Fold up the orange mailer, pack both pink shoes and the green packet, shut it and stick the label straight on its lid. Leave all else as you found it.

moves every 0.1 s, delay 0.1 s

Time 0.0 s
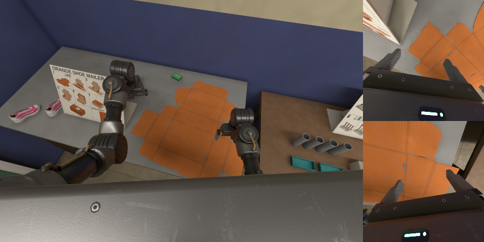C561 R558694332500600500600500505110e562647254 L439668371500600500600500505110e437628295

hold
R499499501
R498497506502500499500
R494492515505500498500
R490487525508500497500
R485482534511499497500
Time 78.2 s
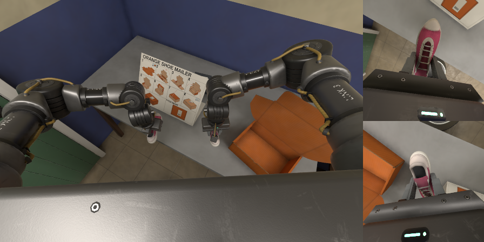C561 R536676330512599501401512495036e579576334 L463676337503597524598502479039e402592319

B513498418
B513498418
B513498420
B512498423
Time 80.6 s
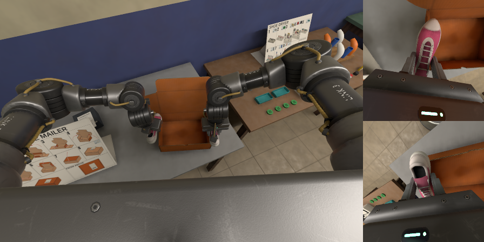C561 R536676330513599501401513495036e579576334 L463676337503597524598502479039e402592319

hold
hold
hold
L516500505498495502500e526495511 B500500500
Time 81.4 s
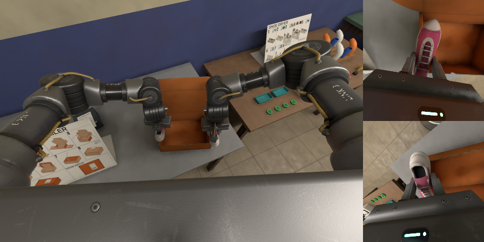C561 R536676330513599501401513495036e579576334 L473677341496598519599506491039e419591324

L522524507497488505500
L511534503498493503500
L504539501
L500542500
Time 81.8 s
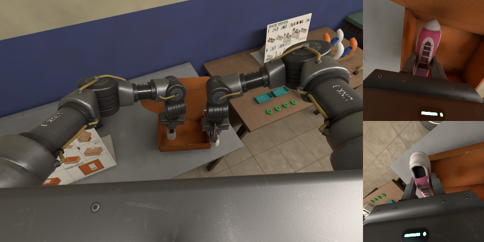C561 R536676330512599501401512495036e579576334 L484688345486598512599513507039e440597321

L499541500
L499537499
L499531499
L499522500e508509493
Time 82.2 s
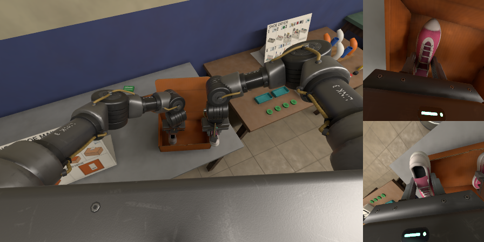C561 R536676330512599501401513495036e579576334 L484703345487598512599513507039e444604317

L500514500501500499521e506504497
L500507500e502502498
L500502499500500500500
hold
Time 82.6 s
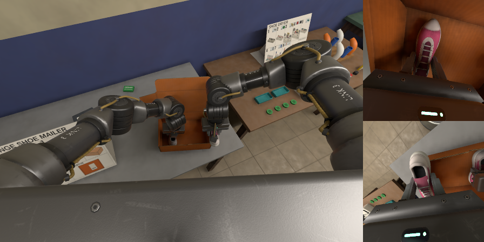C561 R536676330512599501401512495036e579576334 L484710345487598513599512507045e447606315

hold
hold
L499497500
L499482500
L498466499
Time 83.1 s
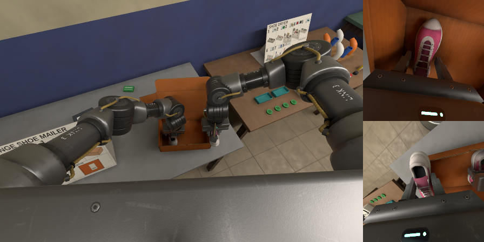C561 R536676330512599501401512495036e579576334 L484710344487598513599512507060e446606315

L497459498
L497458498500501500500
L494458498499508500500e483476515
R499500502 L490459497498514500515e480469517
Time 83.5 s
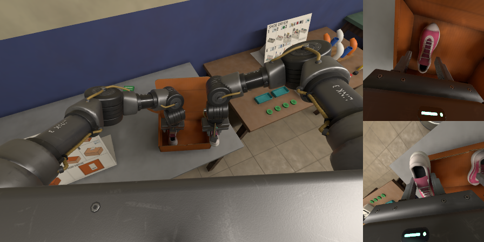C561 R536676330512599501401513495036e579576334 L483694344487598514599512506060e439600320

R495500514 L484462496497517501500e477462518
R488500526 L478466495497518501500e475460516
R481500529 L470471494497518501500e470459513
R475501524 L465477493497518500500e466461509
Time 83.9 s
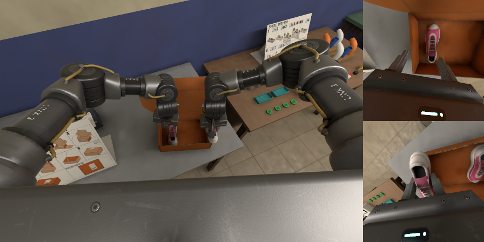C561 R534676336512599501401513495036e576575335 L476677342490599514598512482075e428584327

R470504515 L462482493496518500500e461470503
R468508507501499500500 L460484492496518500500e459477498
R476518502 L460486492497518500500
R486528501 L461486494498518500500
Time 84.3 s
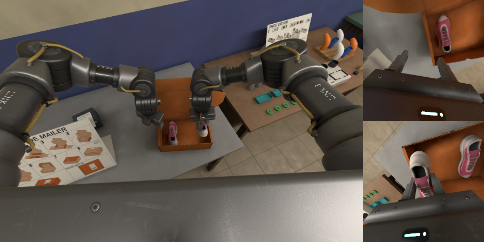C561 R522678343513599501401513495036e563577335 L461668339494599512589511456075e412571329

R495534500 L461487497498518501500
R499536500500500501500 L461488501497518501500
R501535500500500501490 L462491507497518500500
R500535500 L463493515498518500500
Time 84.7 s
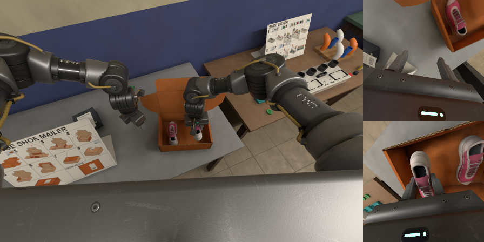C561 R518692343512599501401512495036e557587332 L444663338496599510574509433075e394564324

R499533500500499500500 L467497523498518500500
R500529499 L471500529497518500500
R501521500 L475502533497518501500
R501514500 L478504535498518501500
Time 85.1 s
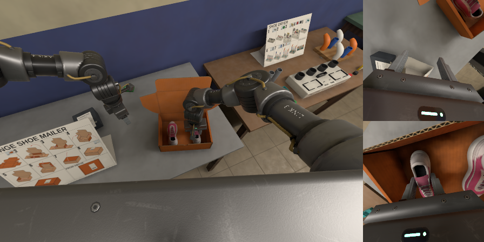C561 R518706344512599500401512494035e552596328 L429661348499600507553506416075e384561319

L479506535498518500500
R501507500 L479509535498518500500
L478513534498518500500
R501507500500500499525 L478516534498518500500
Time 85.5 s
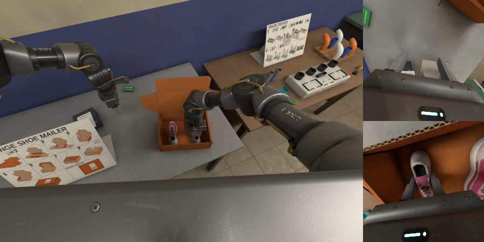C561 R518709344511599501401511493035e551598328 L419663363500600503529503404075e386561322

L477518533498518501500
L480517530499517501500
L488510517500511500500
L496502505
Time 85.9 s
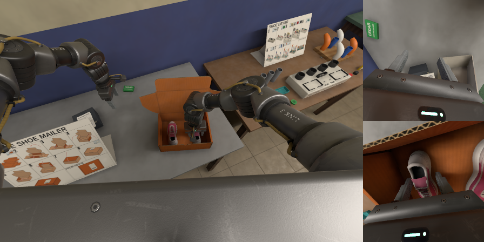C561 R518710343512599500401512493060e551599326 L410671376500600500503500400075e398567325

hold
L500499499500500501500
L500500500
hold
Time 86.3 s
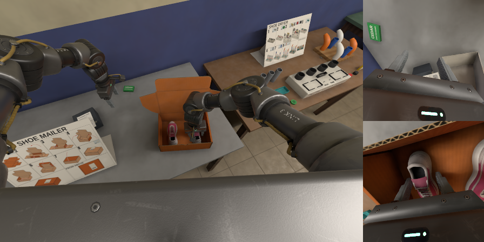C561 R518710344512599501401512493060e551599326 L409671378500600500499500400075e400568326

hold
hold
hold
hold
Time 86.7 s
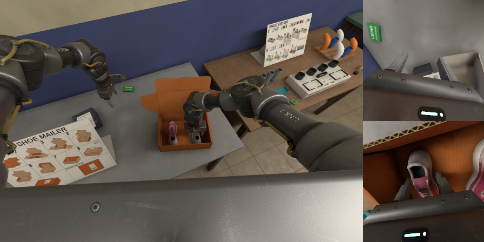C561 R518710343512599501401512493060e551599326 L409671377500600500499500400075e400568326

R501482498
R501465496
R502457496e518470516
R502457494501503501520e518471514
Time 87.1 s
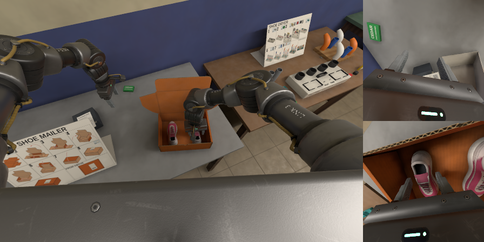C561 R518703343512599501401512493060e555594329 L409672377500600500499500400075e400568326

R502457496509517504500
R503458498516532509500
R509459498519539514500
R517462497518540516500
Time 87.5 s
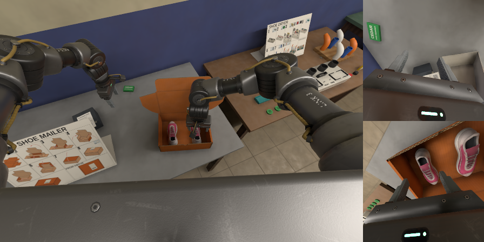C561 R520684341507599511402505519080e567584333 L409672377500600500499500400075e400568326

R524467496517540519500
R529472496516539522500e555498487
R534477497514538525500
R536481499512536526500
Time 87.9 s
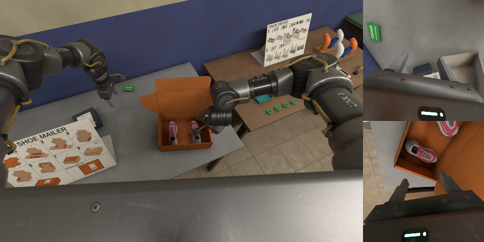C561 R529670339494593536431470566080e588582330 L409672377500600500499500400075e400568326

R532485502510530525500e576518450
R528488505508525524500e576527431
R527489507507523522500e568532420
R528488511506522523500e552529418
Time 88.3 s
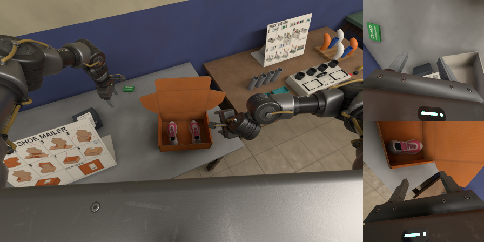C561 R541663340482582554483443580080e619589310 L409672377500600500499500400075e400568326

R529488515507522525500e538520429
R530488518507522527500e528507446
R534489522507523532500e522498459
R536489526506524538500
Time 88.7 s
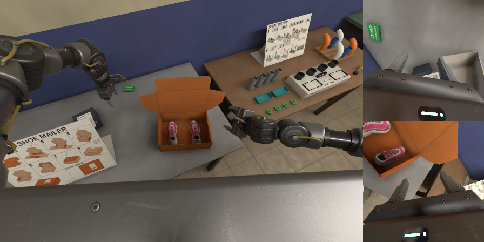C561 R553659345475569568530439574080e636597282 L409671377500600500499500400075e399568326

R537489526505523541500
R537488525504520542500
R536488524503517543500
R531489520502513539500
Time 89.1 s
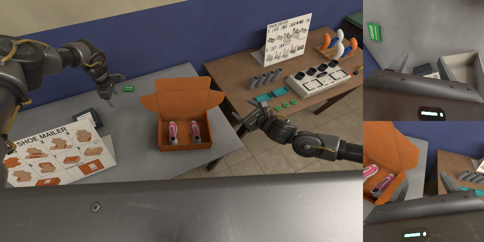C561 R570653357464543583584476548080e643594269 L409671377500600500499500400075e399568326

R518494511502507522500
R505498503501502507500
hold
hold
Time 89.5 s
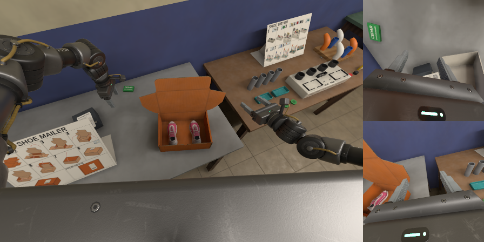C561 R577651361461531587591500540080e643595267 L409671377500600500499500400075e399568326

hold
hold
B505500500
B516500500
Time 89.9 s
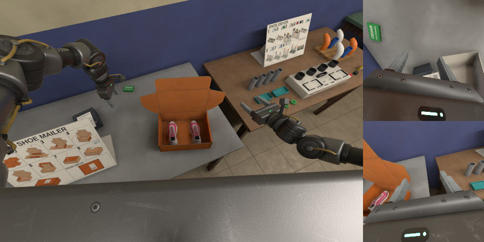C561 R577651361461531587591500540080e643595267 L409671377500600500499500400075e400568326

R500501502 B529500501
R500503505 B541500502
B551500502
B558500502
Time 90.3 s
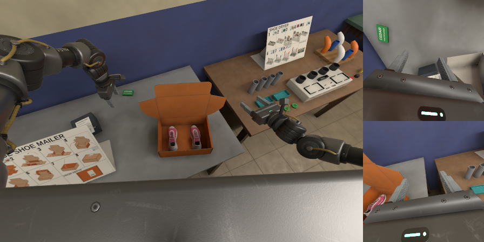C561 R577651362461530587591500540080e643595269 L409671378500600500499500400075e399568328

L500501501 B561500502
B558500501
B554500501
B547500501
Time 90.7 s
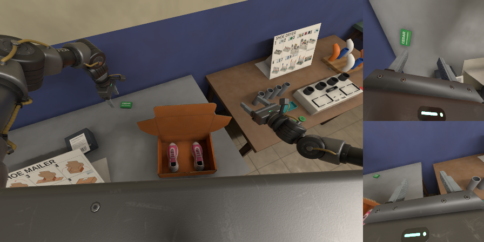C561 R577652361461531587591500541080e644595266 L409672377500600500499500400075e400568325

B536500500
B523500500
hold
hold
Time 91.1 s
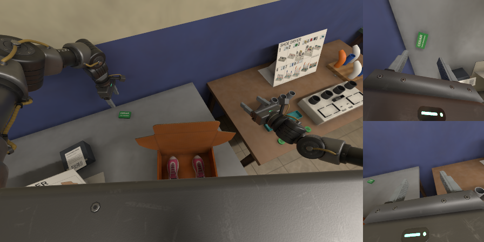C561 R577652361461531587591500541080e644595265 L409672376500600499499499400075e400568324

hold
hold
hold
hold
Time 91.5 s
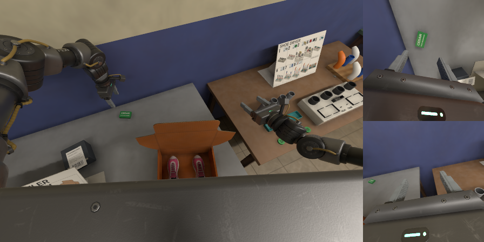C561 R577651362461531587591500541080e644595269 L409671378500600500499500400075e400568327

hold
hold
hold
R500501499 L500501499
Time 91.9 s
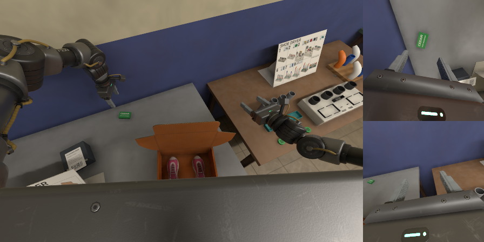C561 R577651361461531587591500541080e643595267 L409672377500600500499500400075e400568325

R500508501e500508500 L500509501e500508500
R500517501e500517500 L500517501e500517500
R500523501e499522500 L500523501e500523500
R500526500e498524500 L500526500e502525500
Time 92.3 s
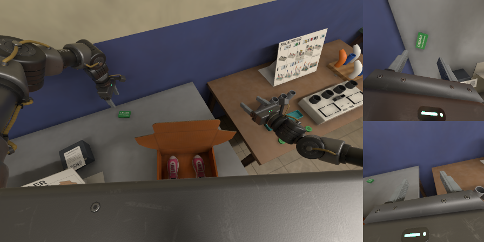C561 R577652361461531587591500541080e643596267 L409672377500600500499500400075e400570326

R500523499e499523500 L500523499e501522500
R500521499e500521500 L500520500e500520500
R500520500e500520500 L500520500e500520500
R500519500e500519500 L500519500e499519500
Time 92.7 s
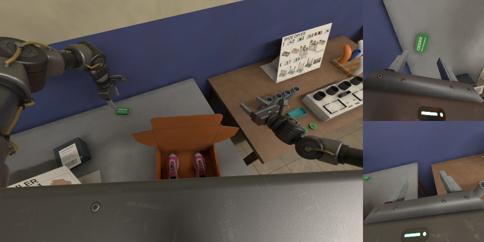C561 R577653361461531587591500541080e643596267 L409673377500600500499500400075e400569326

R500514500e502516500 L500514500e497515500
Le497507500
hold
hold
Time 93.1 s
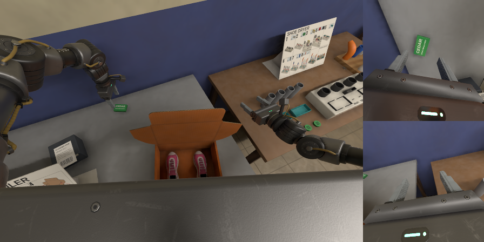C561 R577651361461531587591500540080e643595267 L409672377500600500499500400075e400568326

hold
hold
L499523503500501500500
L499545505500502500489
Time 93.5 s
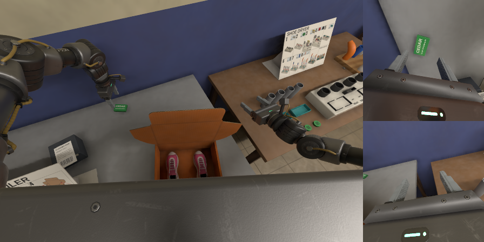C561 R577651361461531587591500541080e643595267 L409672377500600500499500400075e400568326

L500548504500503500500
L500538503
L499527501501501500500
L500517500501501500476e523527493
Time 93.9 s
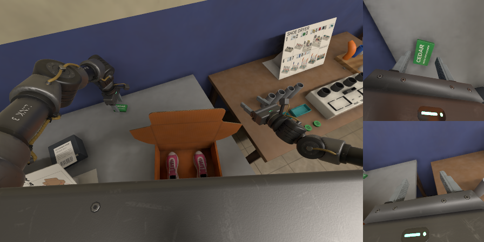C561 R577651361461531587591500540080e643595267 L409689378500600499496499400064e414586325

L500508500
L501504500
hold
hold
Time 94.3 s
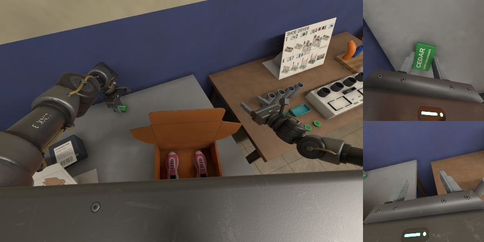C561 R577651361461531587591500541080e643595267 L408694379500600500495500400044e420593323

hold
L500500500
L499485500e478477507
L500467500e460457510
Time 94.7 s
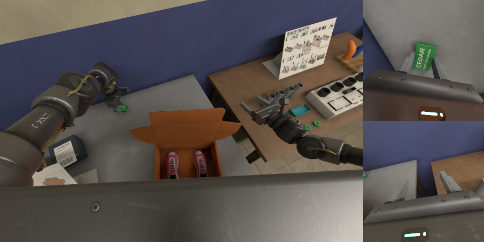C561 R577651361461531587591500541080e643595267 L409693378500600500495500400044e420593323

L502453497500496500500
L506449490499490500500
L510448486499485499500
L513450481500483499500
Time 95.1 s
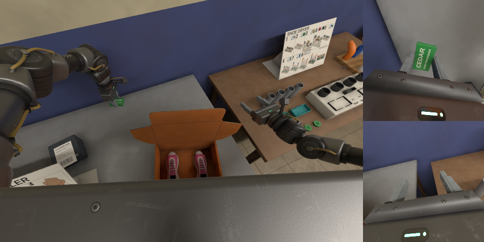C561 R577651361461531587591500541080e644595267 L411671376500600500508500400044e397570325

L514452479500483500500e470465492
L515452477499483500500e478465493
L512463481499486500500
L506483491
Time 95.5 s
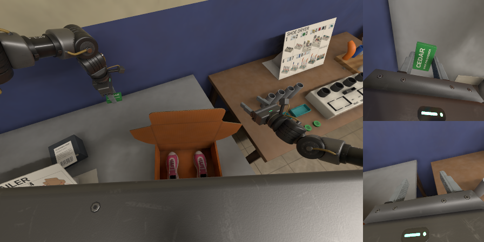C561 R577651361461531587591500541080e644595267 L416653368500600501529501404044e388559322

L501497498
hold
hold
hold
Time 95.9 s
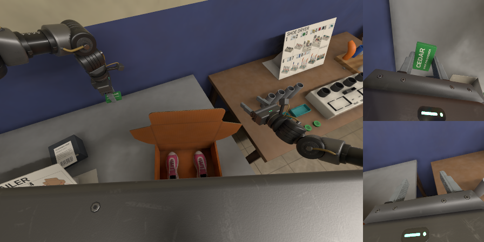C561 R577652361461531587591500541080e643595267 L417651366500600500533500405044e386556321

hold
B493500500
B480500500
B467500500
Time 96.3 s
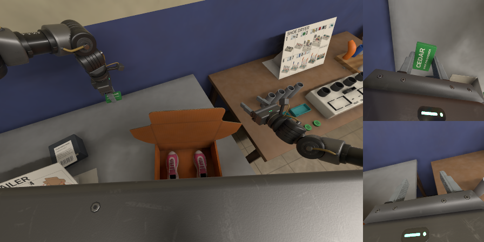C561 R577652361461531587591500541080e643595267 L417652366500600500533500405044e386556321

B456500499
B447500499
B441500499
B439500500
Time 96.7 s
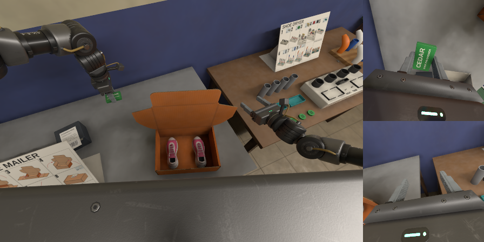C561 R577652361461531587591500541080e643595271 L417651367500600500533500405044e386556325

L500500500 B441500500
B447500500
B455500500
B465500500
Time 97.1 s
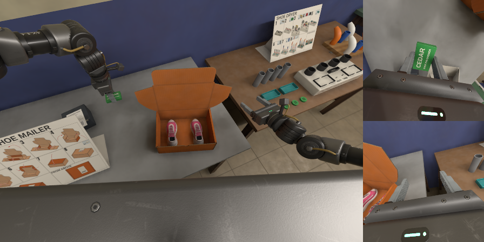C561 R577651362461531587591500541080e643595268 L417651367500600501533501405044e386556322

B477500500
hold
hold
hold
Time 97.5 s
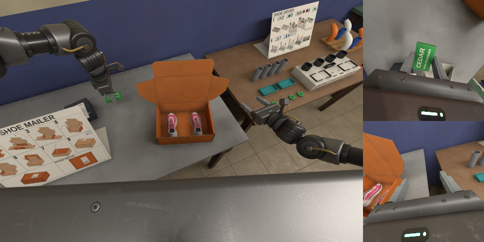C561 R577651362461530587591500540080e643595268 L417651367500600501533501405044e386556322

hold
hold
hold
L510498481500492500500
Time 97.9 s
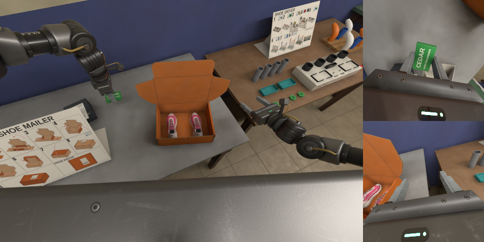C561 R577652361461531587591500541080e643595267 L417651366500600500533500405044e386556321

L521498465500484500500
L526498459500481500500e490502494
L529498460500481500500e500496500
L533501464500481500500e508499505
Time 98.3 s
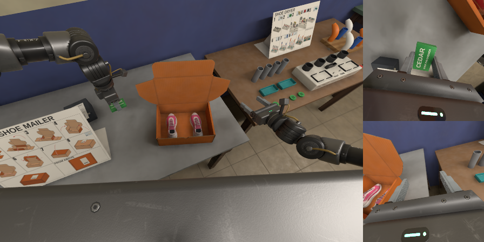C561 R577652361461531587591500541080e644595267 L426651352499600501553501415044e382557318

L538506468499481499500e516507509
L542510475499480499500e526506514
L544510483500480500500e534501517
L546510488500481500500
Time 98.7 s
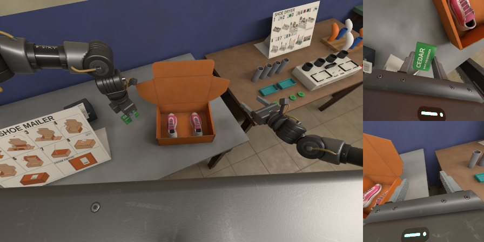C561 R577651361461531587591500541080e644595267 L445653339499600500577501437044e393558324

L548507493500481500500
L548506499500481500500
L548505504500481499500
L549504507500481499500
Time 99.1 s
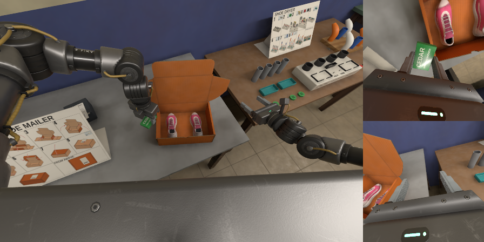C561 R577651361461531587591500540080e643595267 L466656338500600500592500461044e411563330

L548504508500481500500e549505507
L548503508501481500500
L548504508501481500500
L546511507500481500500
